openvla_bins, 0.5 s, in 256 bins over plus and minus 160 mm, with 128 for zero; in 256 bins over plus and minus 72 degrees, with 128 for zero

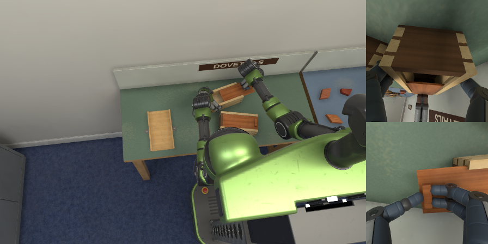R 377 -202 1545, -2 36 93, -93 34 -15, 10, tips 0 -14 129, 12 14 130, -12 14 129. L 177 -125 1519, 50 11 86, -38 -86 33, 93, tips 0 55 145, 12 -55 147, -12 -55 147. Base. Camera 2256, 3 -36 -93

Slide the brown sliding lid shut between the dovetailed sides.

86 144 120 128 128 128 0 128 128 128 128 128 128 128 128 128 128 128 128 128 128 128 159 128 131 129 128 126 128 128 126 128 128 128 128
